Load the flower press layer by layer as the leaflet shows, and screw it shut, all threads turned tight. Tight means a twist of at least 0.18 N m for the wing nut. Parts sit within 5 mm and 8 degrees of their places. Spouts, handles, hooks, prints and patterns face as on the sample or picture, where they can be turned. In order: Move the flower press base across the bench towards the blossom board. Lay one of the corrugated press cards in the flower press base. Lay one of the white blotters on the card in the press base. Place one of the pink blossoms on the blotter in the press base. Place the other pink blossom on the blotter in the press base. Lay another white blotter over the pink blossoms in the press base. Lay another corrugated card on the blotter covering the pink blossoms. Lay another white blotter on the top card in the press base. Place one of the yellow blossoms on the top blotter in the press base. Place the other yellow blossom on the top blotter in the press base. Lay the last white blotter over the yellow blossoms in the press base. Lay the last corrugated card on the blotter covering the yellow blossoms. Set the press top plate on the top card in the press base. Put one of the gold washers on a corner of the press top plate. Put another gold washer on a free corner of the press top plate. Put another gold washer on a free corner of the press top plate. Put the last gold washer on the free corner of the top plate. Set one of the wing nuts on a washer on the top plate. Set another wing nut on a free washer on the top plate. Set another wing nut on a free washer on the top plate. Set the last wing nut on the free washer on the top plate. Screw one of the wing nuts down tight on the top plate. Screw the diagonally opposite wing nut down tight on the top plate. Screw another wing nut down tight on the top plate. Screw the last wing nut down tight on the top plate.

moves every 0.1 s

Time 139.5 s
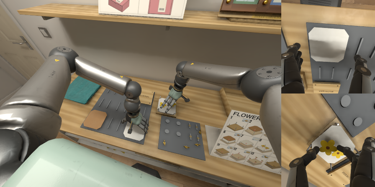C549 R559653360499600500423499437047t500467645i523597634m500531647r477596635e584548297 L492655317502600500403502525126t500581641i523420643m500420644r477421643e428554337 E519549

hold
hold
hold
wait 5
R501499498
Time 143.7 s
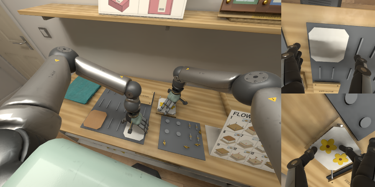C549 R559661360502600500423502437060t500460645i523602629m500538647r477598633e582552298 L492655317502600500403502525126t500581641i523420643m500420644r477421643e428554337 E519549

R501475499
R501473496
R503476484
R505482470r500504496
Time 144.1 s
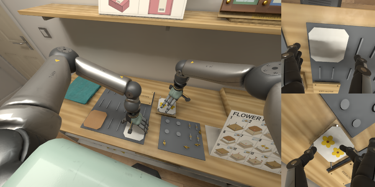C549 R560650358502600501423502437063t500459645i523602629m500539647r477598633e587544296 L492656317502600500403502525126t500581641i523420643m500420644r477421643e428554337 E519549

R507491457500501501500
R509497450500502501500
R509500449e536494479
R508501449499501501500r500504496e530495480
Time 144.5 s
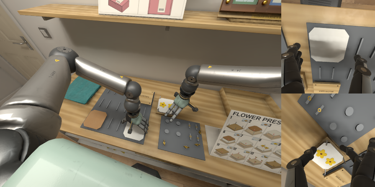C549 R562647341502600501421502438063t500459645i523602629m500539647r477598634e603539287 L492656317502600500403502525126t500581641i523420643m500420644r477421643e428554337 E519549

R507501449499502501500e529497479
R507500448
R508500447500501501500
R509500448500502501500r500504497
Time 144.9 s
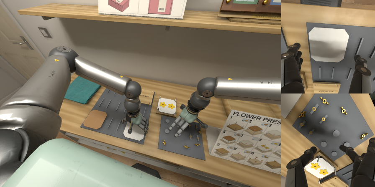C549 R566647316501600501420501440063t500459645i523602629m500539647r477597634e617538277 L492655317502600500403502525126t500581641i523420643m500420644r477421643e428554337 E519549

R508501451
R506501457499501500500e518500481
R505500466r500504496e513499485
R503499478499501500500e507500491
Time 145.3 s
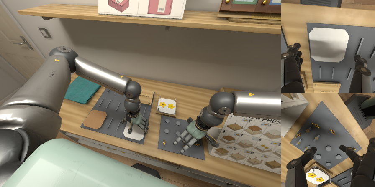C549 R569648297500600501419501442063t500459645i523602629m500539647r477600632e625538268 L492655317502600500403502525126t500581641i523420643m500420644r477421643e428554337 E519549

R501500489r500504497e502500497
Rr500503498
Rr500503497
Rr500501499
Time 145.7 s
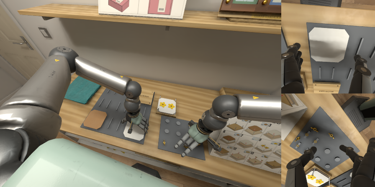C549 R570648295500600500418500442063t500459645i523602629m500539647r477602630e626538267 L492655317502600500403502525126t500581641i523420643m500420644r477421643e428554337 E519549

Rr500502498
hold
R499499499
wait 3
L500505499
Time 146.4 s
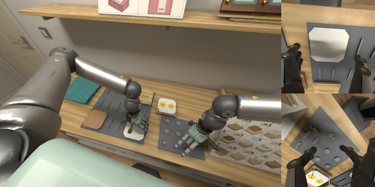C549 R569648295500600500418500442063t500459645i523602629m500539647r477601631e626538267 L492655317502600500403502525126t500581641i523420643m500420644r477421643e428554337 E519549

L500512499
L500517498499499500500
L500520498
L500518499
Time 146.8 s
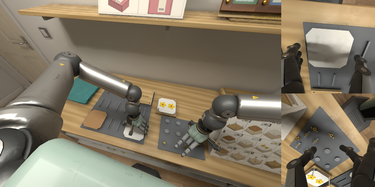C549 R569648295500600500418500442063t500459645i523602629m500539647r477601631e626538267 L492663317501600499403502524126t500581641i523420643m500420644r477421643e429559337 E519549

L500514499
L500511499e503505500
L500509499
L500505500
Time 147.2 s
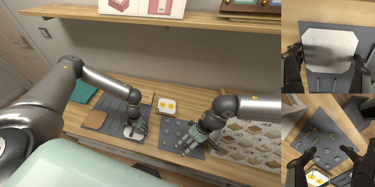C549 R569648295500600500418500442063t500459645i523602629m500539647r477601631e626538267 L492669317501600499403502524126t500581641i523420643m500420644r477421643e430562337 E519549

hold
hold
Lt500498502i500502501m500504502r500501501
Lt500495503i500505503m500507503r500504502
Lt500494504r500504503
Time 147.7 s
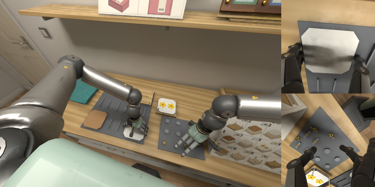C549 R569648295500600500418500442063t500459645i523602629m500539647r477601631e626538267 L493668317501600500403501523126t500581642i523423645m500423645r477422645e430562337 E519549

Lt500493502i500505502m500501500r500505502
Lt500493502i500501500r500505502
Lr500501500
L499501499t500497502m500499500
Lt500497502i500499500
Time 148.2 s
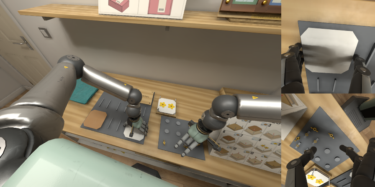C549 R569648295500600500418500442063t500459645i523602629m500539647r477601631e626538267 L493668317501600500403501524126t500578643i523423645m500423645r477423645e430562337 E519549

Lt500495502r500500501
Lr500499500
hold
Li500501500r500501500
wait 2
Lt500497501
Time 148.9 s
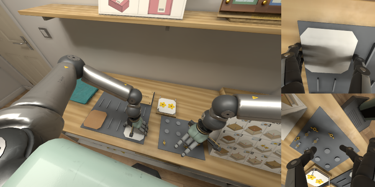C549 R569648295500600500418500442063t500459645i523602629m500539647r477601631e626538267 L493668317501600500403501524126t500577644i523422644m500422645r477422645e430562337 E519549

Lt500500501m500503501r500502501
L500499499t500498501i500502501m500504501r500503501
L499493499
L499485499i500502501m500502501
L499476499t500498501i500502501m500501501r500502501
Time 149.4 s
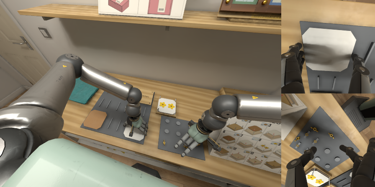C549 R569648295500600500418500442063t500459645i523602629m500539647r477601631e626538267 L493666317501600500403501523126t500576644i523424645m500425646r477425646e429560337 E519549

L501472500t500498501i500502501m500502501r500502501
L510472507t500500501i500502501m500505501r500505501
L514479510t500497500i500504500m500506500r500506500
R500500500 Lt500496500i500506500m500505500r500505500
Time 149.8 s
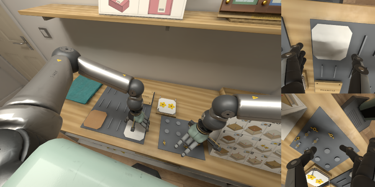C549 R570648295500600500418500442063t500459645i523602629m500539647r477601631e626538267 L496655319502600500403502524126t500575645i523426646m500429647r477429647e431554338 E519549

L502498501i500505500m500504500r500504500
Lt500496500i500505500m500505500r500505500
Lt500496500i500505500r500505500
Li500505500m500504500r500504500
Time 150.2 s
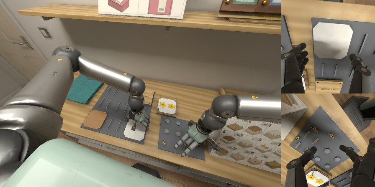C549 R569648295500600500418500442063t500459645i523602629m500539647r477601631e626538267 L497654320502600499403502524115t500569645i523435647m500437647r477437647e431553338 E519549

Lt500497500i500505500m500504500r500504500
Lt500497500i500505500m500504500r500504500
Lt500496500i500505500m500504500r500504500
Lt500496499i500505500m500504500r500504500
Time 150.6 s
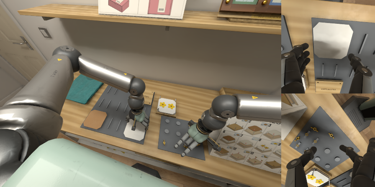C549 R569648295500600500418500442063t500459645i523602629m500539647r477601631e626538267 L497654320502600499403502524108t500566646i523440647m500440647r477441647e431553338 E519549

Lt500496499i500505500m500504500r500505500
Lt500496499i500505500m500504500r500505500
Lt500496500i500505500m500505500r500505500
Lt500496500i500505500m500505500r500505500
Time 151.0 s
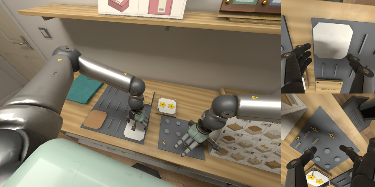C549 R569648295500600500418500442063t500459645i523602629m500539647r477601631e626538267 L497654320502600499403502524097t500560645i523447646m500446647r477447647e431553338 E519549

Lt500495500i500505500m500505500r500505500
Lt500495500i500505500m500505500r500505500
Lt500495500i500505500m500505500r500505500
Lt500495500i500505500m500505500r500505500
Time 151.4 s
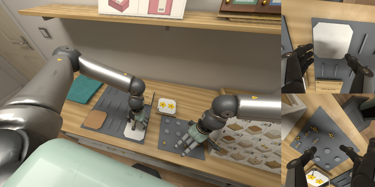C549 R569648295500600500418500442063t500459645i523602629m500539647r477601631e626538267 L497654320502600499403502524086t500555645i523453646m500452647r477453647e431553338 E519549

Lt500495500i500505500m500505500r500505500
Lt500495500i500505500m500505500r500505500
Lt500495500i500505500m500505500r500505500
Lt500495500i500505500m500505500r500505500
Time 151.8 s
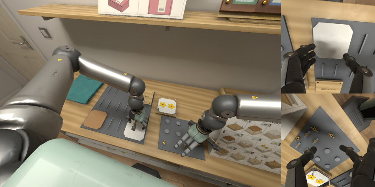C549 R569648295500600500418500442063t500459645i523602629m500539647r477601631e626538267 L497654320502600499403502524075t500550645i523458646m500458647r477458647e431553338 E519549

Lt500495500i500505500m500505500r500505500
Lt500495500i500505500m500505500r500505500
Lt500495500i500505500m500505500r500505500
Lt500495500i500505500m500505500r500505500
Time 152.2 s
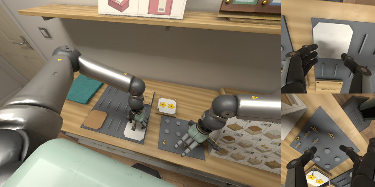C549 R569648295500600500418500442063t500459645i523602629m500539647r477601631e626538267 L497654320502600499403502524064t500545645i523464646m500463647r477464647e431553338 E519549

Lt500495500i500505500m500505500r500505500
Lt500495500i500505500m500505500r500505500
Lt500495500i500505500m500505500r500505500
Lt500495500i500505500m500505500r500505500
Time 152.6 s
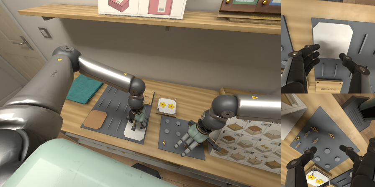C549 R569648295500600500418500442063t500459645i523602629m500539647r477601631e626538267 L497654320502600499403502524053t500540645i523470646m500469647r477470647e431553338 E519549

Lt500495500i500505500m500505500r500505500
Lt500495500i500505500m500505500r500505500
Lt500495500i500505500m500505500r500505500
Lt500495500i500505500m500505500r500505500
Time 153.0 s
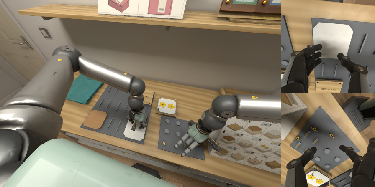C549 R569648295500600500418500442063t500459645i523602629m500539647r477601631e626538267 L497654320502600499403502524042t500534645i523476646m500475647r477476647e431553338 E519549

Lt500495500i500505500m500505500r500505500
Lt500495500i500505500m500505500r500505500
Lt500495500i500505500m500505500r500505500
Lt500495500i500505500m500505500r500505500
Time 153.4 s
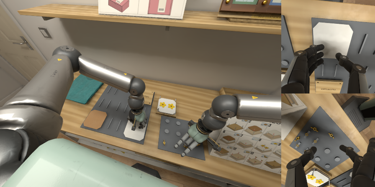C549 R569648295500600500418500442063t500459645i523602629m500539647r477601631e626538267 L497654320502600499403502524032t500530645i523481646m500480647r477481647e431553338 E519549

Lt500495500i500505500m500505500r500505500
Lt500495500i500505500m500505500r500505500
Lt500495500i500505500m500505500r500505500
Lt500495500i500505500m500505500r500505500
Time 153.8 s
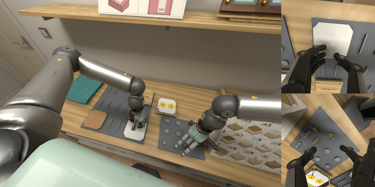C549 R569648295500600500418500442063t500459645i523602629m500539647r477601631e626538267 L497654320502600499403502524019t500524645i523487647m500487647r477487647e431553338 E519549

Lt500495500i500505500m500506500r500506500
Lt500495500i500505500m500506500r500506500
Lt500495500i500505500m500506500r500506500
Lt500495500i500504500
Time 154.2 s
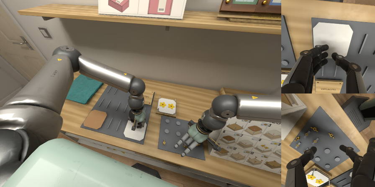C549 R569648295500600500418500442063t500459645i523602629m500539647r477601631e626538267 L497654320502600499403502524007t500518645i523493647m500493647r477494647e431553338 E519549

Lt500495500i500503500
Lt500497500i500493500m500493500r500492500
Lt500502500i500491499m500491499r500492499
Lt500507500i500491499m500488499r500492499
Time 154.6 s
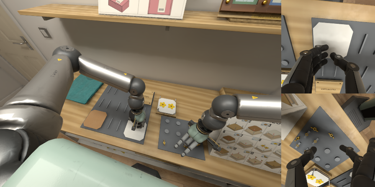C549 R569648295500600500418500442063t500459645i523602629m500539647r477601631e626538267 L497654320502600499403502524007t500515645i523490646m500490647r477491647e431553338 E519549

Lt500510500i500489500m500487500r500490500
Lt500512500i500488501m500488501r500489501
Lt500512500i500487501m500487501r500488501
Lt500512500i500487500m500487500r500487500
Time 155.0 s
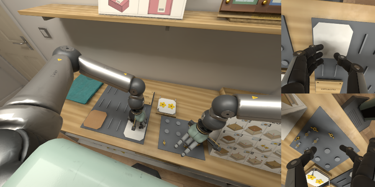C549 R569648295500600500418500442063t500459645i523602629m500539647r477601631e626538267 L497654320502600499403502524033t500526645i523477647m500476647r477479647e431553338 E519549

Lt500512500i500486500m500487500r500487500
Lt500512500i500486500m500488500r500486500
Lt500513500i500487500m500488500r500485500
Lt500513500i500488500m500488500r500485500
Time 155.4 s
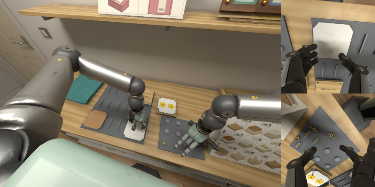C549 R569648295500600500418500442063t500459645i523602629m500539647r477601631e626538267 L497654320502600499403502524062t500540645i523461647m500461647r477463647e431553338 E519549

Lt500513500i500488500m500488500r500486500
Lt500513500i500488500m500488500r500488500
Lt500512500i500488500m500489500r500488500
L499499498t500501499i500500499m500500499r500500499
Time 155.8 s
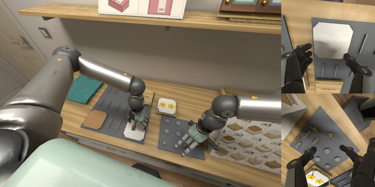C549 R569648295500600500418500442063t500459645i523602629m500539647r477601631e626538267 L497654320502600499403502524091t500555646i523446647m500446647r477446647e431553338 E519549

L496500496t500501499i500500499m500500499r500500499
L493502493t500504500i500497500m500497500r500497500
L491502492t500509500i500492500m500492500r500491500
L492502492t500511500i500490500m500490500r500489500
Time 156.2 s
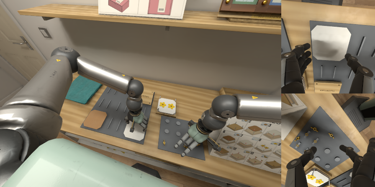C549 R569648295500600500418500442063t500459645i523602629m500539647r477601631e626538267 L494655318502600499403502524097t500558645i523443647m500443647r477443647e429554338 E519549

L495501495t500511500i500489500m500489500r500489500
L498500498t500511500i500489500m500489500r500489500
Lt500512499i500491500m500489499r500490499
Li500490497m500489497r500490497
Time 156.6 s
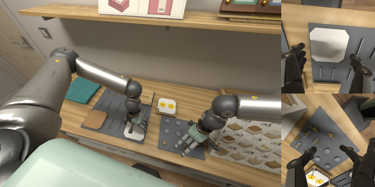C549 R569648295500600500418500442063t500459645i523602629m500539647r477601631e626538267 L493655317502600499403502524125t500572645i523429647m500429647r477428647e428554337 E519549

Lt500510497i500492497m500492497r500492497
hold
Lt500504498i500497499
hold
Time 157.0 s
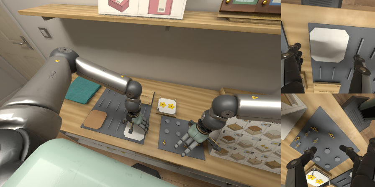C549 R569648295500600500418500442063t500459645i523602629m500539647r477601631e626538267 L493655317502600499403502524126t500580643i523422644m500421644r477421644e428554337 E519549

hold
hold
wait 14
L500506499
L500513499
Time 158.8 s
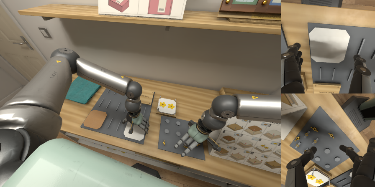C549 R569648295500600500418500442063t500459645i523602629m500539647r477601631e626538267 L493657317502600499403502524126t500581642i523421644m500421644r477421644e428555337 E519549

L500518499
L500520500501500500500
L499518499
L499514499
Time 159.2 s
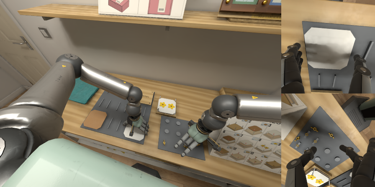C549 R569648295500600500418500442063t500459645i523602629m500539647r477601631e626538267 L493665317501600500403501523126t500581642i523421644m500421644r477421644e430561337 E519549

L499511499
L500509499
L500505499
L500501499
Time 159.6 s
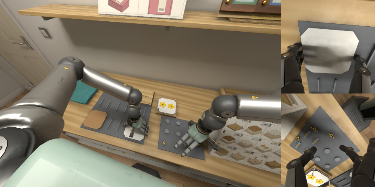C549 R569648295500600500418500442063t500459645i523602629m500539647r477601631e626538267 L493669317501600500403501523126t500581642i523421644m500421644r477421644e430564337 E519549

hold
hold
Lt500493503i500504502m500503502r500504502
Lt500492503i500505503m500504503r500506503
Li500505503m500505503
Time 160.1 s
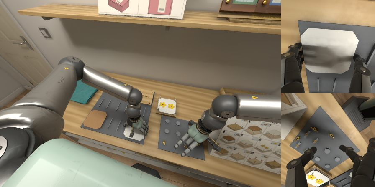C549 R569648295500600500418500442063t500459645i523602629m500539647r477601631e626538267 L493668317501600500403501523126t500579643i523423645m500422645r477423645e430563337 E519549

Lt500496502i500500499m500507502r500501500
Lt500498502i500499500m500502501r500499500
Li500499499m500501500
Lt500495502
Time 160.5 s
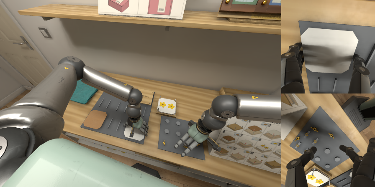C549 R569648295500600500418500442063t500459645i523602629m500539647r477601631e626538267 L493668317501600500403501523126t500578644i523423645m500424646r477423645e430563337 E519549

Lt500494501m500501500
hold
L500501499t500496501m500501500
Li500499500m500501500r500501500
Lt500493502m500499500
hold
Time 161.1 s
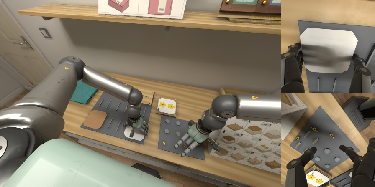C549 R569648295500600500418500442063t500459645i523602629m500539647r477601631e626538267 L493668317501600500403501524126t500576643i523422644m500422645r477423645e430563337 E519549

hold
hold
Lt500493502
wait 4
Lt500497502i500503501m500503501r500502501
Lt500494503i500504502m500505502r500504502
L500496499
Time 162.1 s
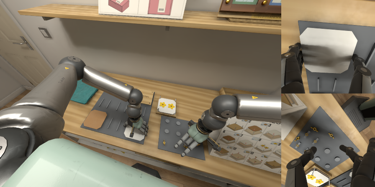C549 R569648295500600500418500442063t500459645i523602629m500539647r477601631e626538267 L493668317501600500403501524126t500575644i523423645m500424645r477423646e431563337 E519549

L500489499r500503501
L500481499t500495502e497486501
L499474499e497481501
L504471503e502481501
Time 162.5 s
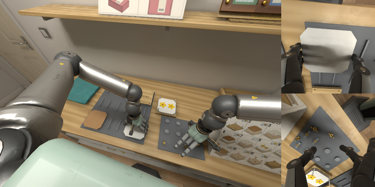C549 R569648295500600500418500442063t500459645i523602629m500539647r477601631e626538267 L493661317502600500403502524126t500573645i523424646m500424646r477424646e429558337 E519549

L514473510e510480503
L525480519e522476504
L534491526e532483504
L538498530e534494503
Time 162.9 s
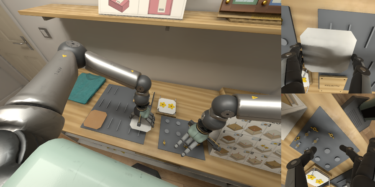C549 R569648295500600500418500442063t500459645i523602629m500539647r477601631e626538267 L505653327501600500403501524126t500573645i523424646m500424646r477424646e438549339 E519549

L540500531e535499502
L539499531
L540498531
L539499530
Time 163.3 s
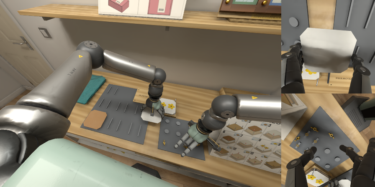C549 R569648295500600500418500442063t500459645i523602629m500539647r477601631e626538267 L521653339501600500403501524126t500573645i523424646m500424646r477424646e453549339 E519549

L540499531500499499500
L539500530
L539499531
L538500530
